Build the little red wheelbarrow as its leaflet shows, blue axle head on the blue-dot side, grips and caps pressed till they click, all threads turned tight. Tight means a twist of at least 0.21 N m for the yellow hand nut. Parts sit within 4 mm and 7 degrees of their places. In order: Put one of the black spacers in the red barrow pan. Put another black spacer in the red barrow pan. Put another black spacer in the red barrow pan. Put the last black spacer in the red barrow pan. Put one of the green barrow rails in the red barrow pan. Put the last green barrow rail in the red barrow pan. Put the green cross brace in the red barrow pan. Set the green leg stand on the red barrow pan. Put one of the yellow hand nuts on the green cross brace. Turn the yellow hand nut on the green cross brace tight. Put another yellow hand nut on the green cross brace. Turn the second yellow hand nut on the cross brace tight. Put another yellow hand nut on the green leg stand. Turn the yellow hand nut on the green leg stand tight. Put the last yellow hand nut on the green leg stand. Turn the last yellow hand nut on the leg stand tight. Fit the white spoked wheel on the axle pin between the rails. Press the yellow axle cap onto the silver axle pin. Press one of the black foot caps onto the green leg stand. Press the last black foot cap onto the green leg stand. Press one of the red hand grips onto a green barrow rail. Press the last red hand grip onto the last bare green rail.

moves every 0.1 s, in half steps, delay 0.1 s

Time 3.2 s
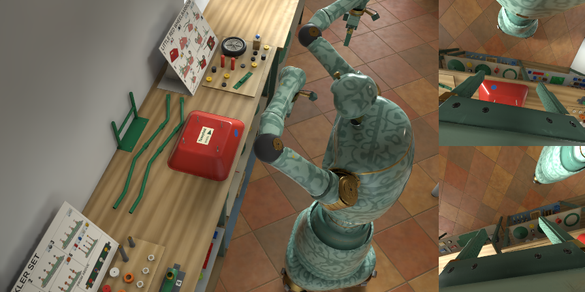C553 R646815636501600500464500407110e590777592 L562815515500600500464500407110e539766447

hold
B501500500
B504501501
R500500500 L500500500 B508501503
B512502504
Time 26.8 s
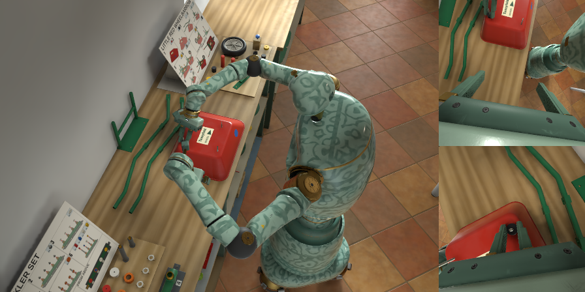C553 R462865527472586458416499554022e538816590 L477822454513590541596500470110e517795383

hold
hold
hold
hold
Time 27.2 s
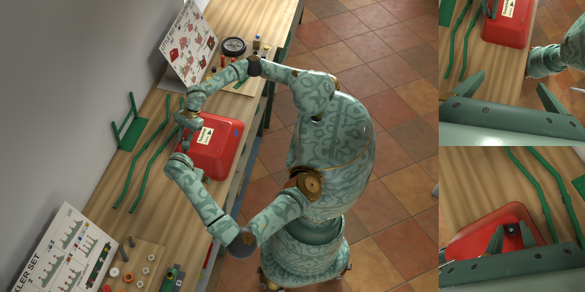C553 R462865527472586458416499554035e538816590 L477822454513590541596500470110e517795383

R501492502
R501458502
R504424507
R519414536502502499500
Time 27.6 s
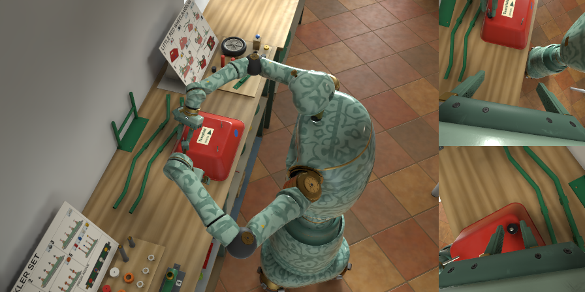C553 R462857528472586458416499555035e538811591 L477822454513590541596500470110e517795383

R537428570501504498500
R550454598501504498500
R554478611503504497500
R557494615503506495500
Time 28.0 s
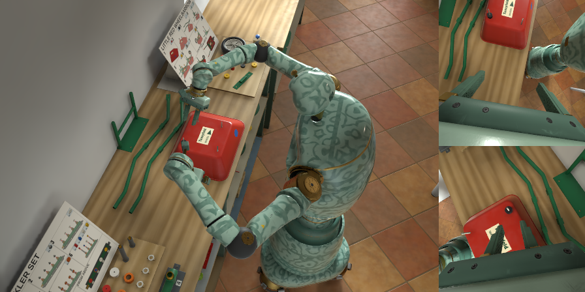C553 R472846547471587460418499557035e549805606 L477822455513590541596500470110e517795383

R559498614503506495500
R559500616503506497500
R557502617503506497500
R557502617503506495500
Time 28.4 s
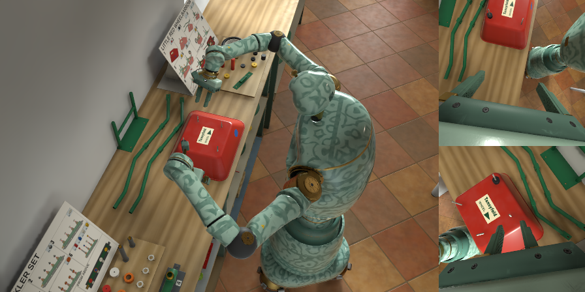C553 R484846572471588463421500561035e566805619 L477822454513590541596500470110e517795383

R559500616503506495500
R559500614503508497500
R557502615503508497500
R557502617505506494500
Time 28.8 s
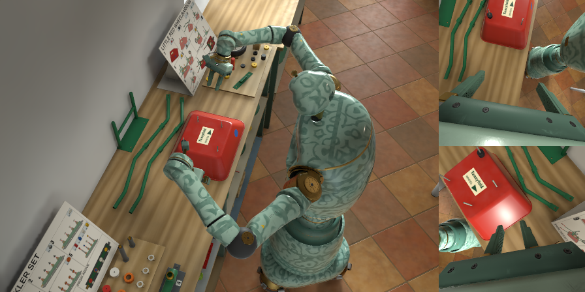C553 R496846596471590466425500566035e583806627 L477822454513590541596500470110e517795383

R557500617505506494500
R557500617503506497500
R558502618503508497500
R557502617503508497500
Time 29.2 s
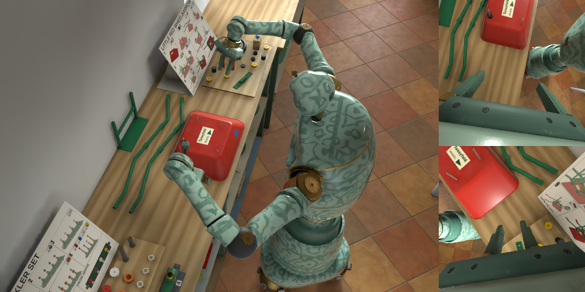C553 R509846621472591470428501569035e595807630 L477822454513590541596500470110e517795383

R557502617503506497500
R557500617503506497500e528492502
R557502617505508496500
R557510617505508496500
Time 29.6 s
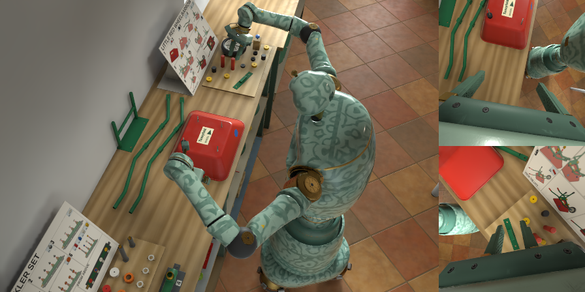C553 R521847645472592473432501573035e602806630 L477822454513590541596500470110e517795383

R556526611505508496500
R546558591505510496500
R532588566505510496500
R519610536505508496500
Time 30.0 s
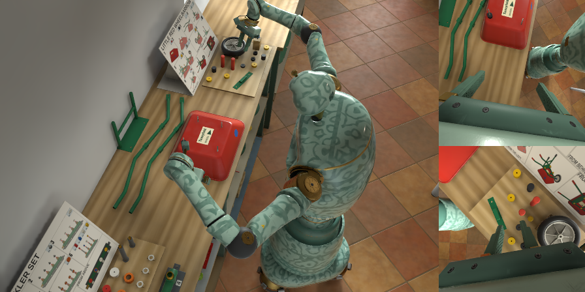C553 R531858664472593477436501577035e601809631 L477822454513590541596500470110e517795383

R508614512506506498500
R503600503
R502574501502502499500
R502540499
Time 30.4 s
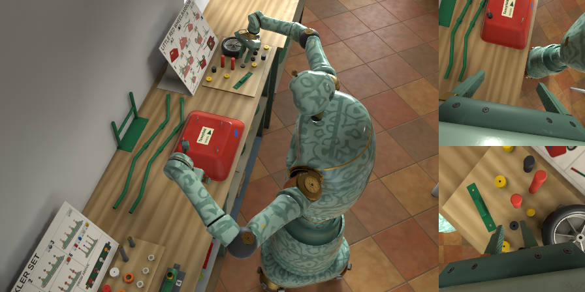C553 R531879666473594479438500579035e600815631 L477822454513590541596500470110e517795383

hold
hold
hold
R499522502
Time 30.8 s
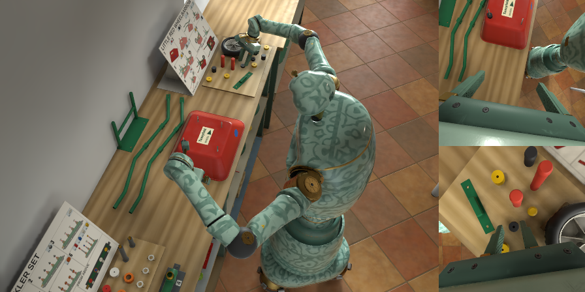C553 R532880666473594480439499579035e600816631 L477822454513590541596500470110e517795383

R497540503
R496530501
R500508500501500502466
hold
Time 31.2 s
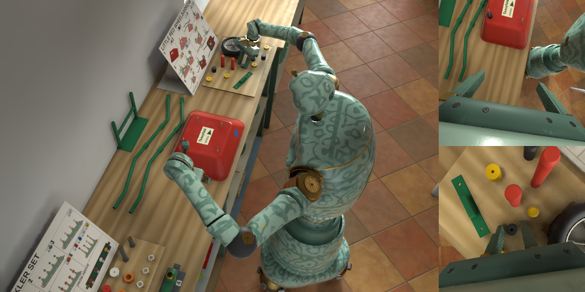C553 R531886667473594480439499579026e598818630 L477822454513590541596500470110e517795383

hold
hold
R499492498
R499458498
R503422491500498500500
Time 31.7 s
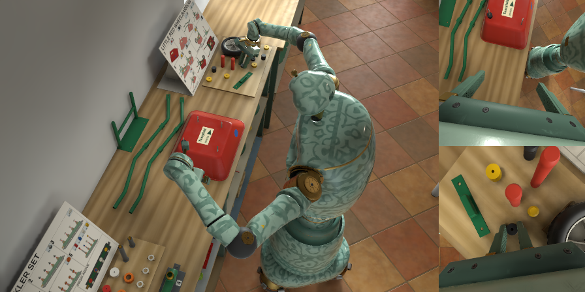C553 R531885666473594480439499579023e600817630 L477822454513590541596500470110e517795383

R512414457501490498500
R521426417503480497500
R528444390503474497500
R533462378501470498500
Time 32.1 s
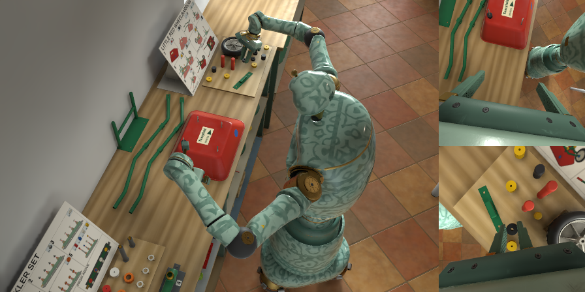C553 R534868655475595480431497573023e613812631 L477822454513590541596500470110e517795383

R530474374501470496500
R527478371501468496500
R518478370499468498500
R511480369499468498500
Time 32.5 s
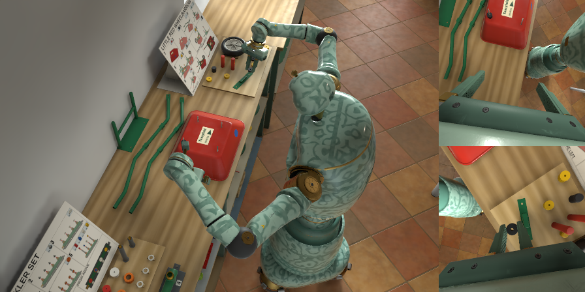C553 R539863628482596478417497556023e621812630 L477822454513590541596500470110e517795383

R504480372499466496500
R497478371499466496500
R489478370498466499500e442484507
R483478372498466499500e426478505
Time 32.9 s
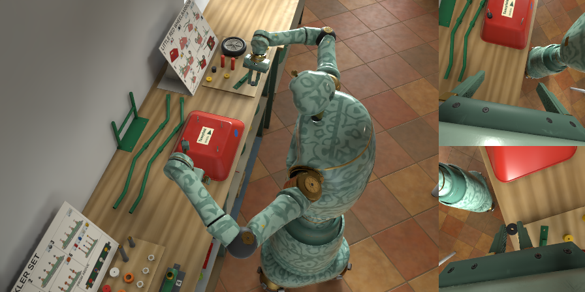C553 R539858601489596475406498535023e613810631 L477822454513590541596500470110e517795383

R479478373498466499500e406474499
R473478374498466499500
R466478377498466499500
R461478376498466499500
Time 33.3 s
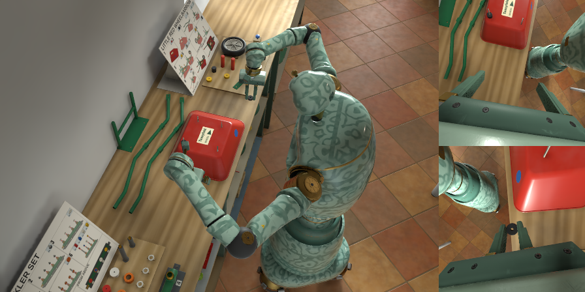C553 R533853574496596473401499510023e591805629 L477822454513591541596500470110e517795383

R456478380496468499500
R449478384494468500500
R441480386494468500500
R434480388494468500500e386478419
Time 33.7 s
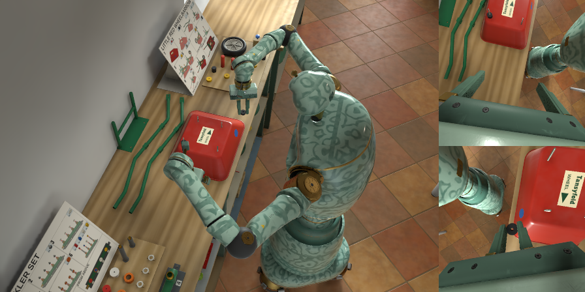C553 R523849549505596471401501486023e564801617 L477822454513591541596500470110e517795383

R428482392494470502500
R425484395494470502500
R424494397494470500500
R429510406494474500500
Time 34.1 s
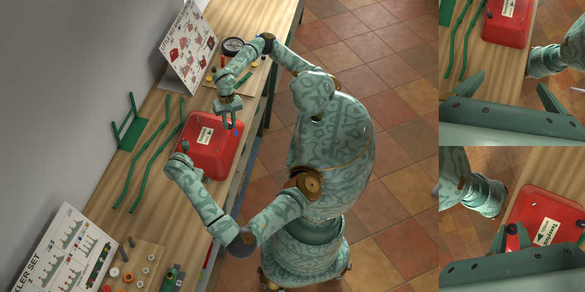C553 R507845527512595470407501464023e543798596 L477822454512591541596500470110e517795383

R455536438494484502500
R482552474497492503500
R498540494
hold
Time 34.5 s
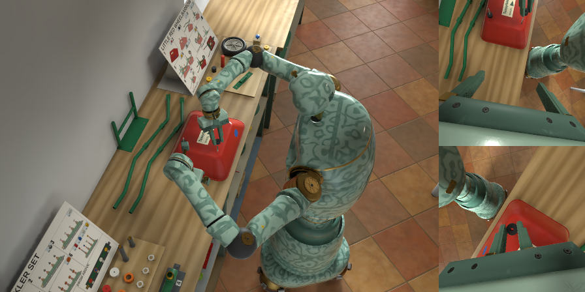C553 R499853516515594470411499454023e537802588 L477822454513590541596500470110e517795383

hold
hold
R501508502
R501516502
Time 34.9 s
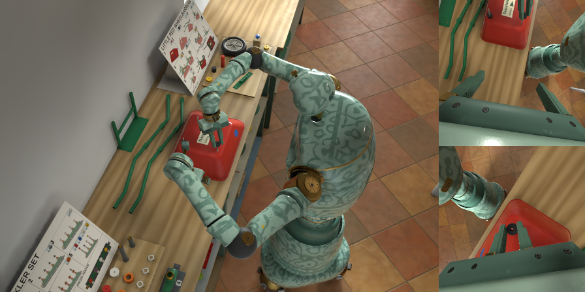C553 R499854516515594469411499454023e537803588 L477822454513590541596500470110e517795383

R501516502
R501512502
R502508499
hold
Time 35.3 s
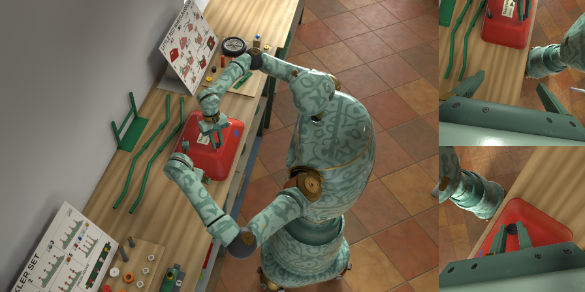C553 R499857516515594469411499454023e537805588 L477822454513590541596500470110e517795383

hold
hold
R500516500
R500534500
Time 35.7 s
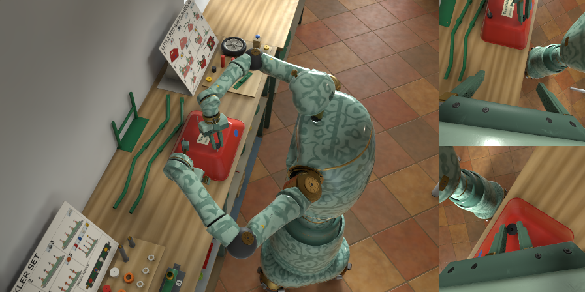C553 R499859516515594469411499454023e537805588 L477822454513590541596500470110e517795383

R500538500
R500530500
R500516500
R502506499500500500512
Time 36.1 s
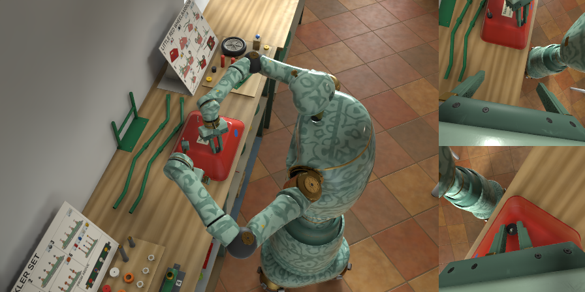C553 R498865516515594469411499454023e537809588 L477822454513590541596500470110e517795383

hold
hold
hold
R502492499
R501458502
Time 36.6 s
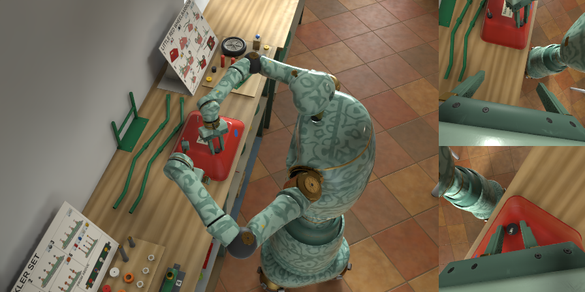C553 R498866516515594470411499454035e537809588 L477822454513590541596500470110e517795383

R503422510502506499500
R514420546509528495500
R526444588517552489500
R533472618521568487500
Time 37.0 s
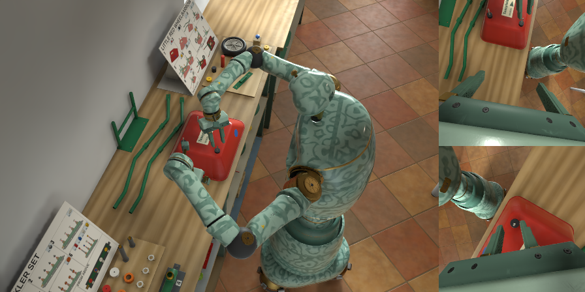C553 R500852523513595471406503467035e542800595 L477822454513590541596500470110e517795383

R535496627523574485500
R537510627525574484500
R538516629525576486500
R538518629524576489500
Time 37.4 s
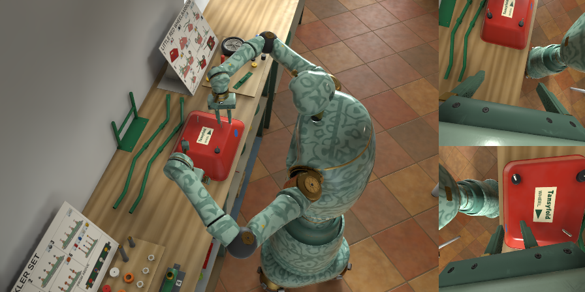C553 R508851549509598481403514521035e557797612 L477822454513590541596500470110e517795383

R539518630522578491500
R538516629521576494500
R535518627521576494500
R536518629522578496500
